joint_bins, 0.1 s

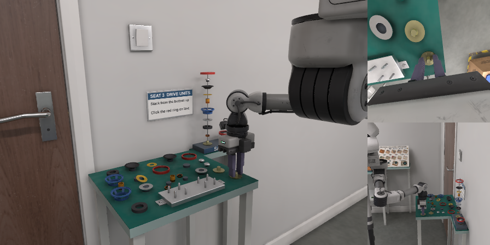R joints 101 81 -98 130 -102 90 -137, 539 -203 18, 0 0 -100, -22 -98 0, 22. Torso joints 632. Base. Camera 121 467 354, 67 -70 -22, -73 -69 -2

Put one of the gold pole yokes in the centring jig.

128 128 128 128 128 128 128 23 128 128 128 128
